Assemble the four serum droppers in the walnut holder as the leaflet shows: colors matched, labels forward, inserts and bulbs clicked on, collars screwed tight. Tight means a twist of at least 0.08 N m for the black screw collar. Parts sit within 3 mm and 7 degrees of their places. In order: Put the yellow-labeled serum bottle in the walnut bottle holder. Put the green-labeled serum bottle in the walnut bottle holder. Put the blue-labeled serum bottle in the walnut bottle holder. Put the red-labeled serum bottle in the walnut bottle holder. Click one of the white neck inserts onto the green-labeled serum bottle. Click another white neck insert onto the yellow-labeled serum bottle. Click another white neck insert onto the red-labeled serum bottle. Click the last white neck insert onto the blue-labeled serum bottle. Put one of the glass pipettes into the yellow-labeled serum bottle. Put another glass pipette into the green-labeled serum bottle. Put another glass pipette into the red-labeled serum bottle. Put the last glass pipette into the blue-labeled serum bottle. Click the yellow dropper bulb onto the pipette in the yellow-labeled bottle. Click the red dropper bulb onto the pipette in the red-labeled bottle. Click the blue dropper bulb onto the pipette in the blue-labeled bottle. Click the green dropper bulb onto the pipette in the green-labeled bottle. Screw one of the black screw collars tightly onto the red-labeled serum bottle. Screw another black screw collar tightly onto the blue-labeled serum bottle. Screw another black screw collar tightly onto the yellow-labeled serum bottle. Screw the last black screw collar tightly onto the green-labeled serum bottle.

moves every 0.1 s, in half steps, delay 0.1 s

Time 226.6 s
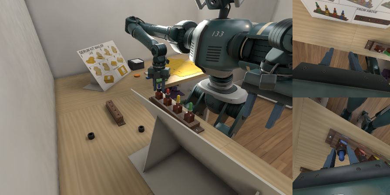C530 R516597436500600500597500474034e480517498 L575570333500600500451500587047e647534322

R500500500500396500500
R500500500501396503500
R500500500501398503500e499498502
R500500500500396500500
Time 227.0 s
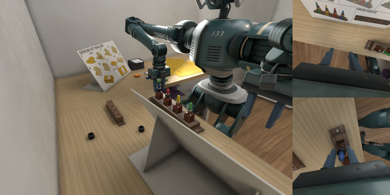C530 R516597436500600500587500550034e480518498 L575570333500600500451500587047e647534322

R500500500501396498500
R500500500502396501500e499500497
R500500500502396501500
R500500500500396500500
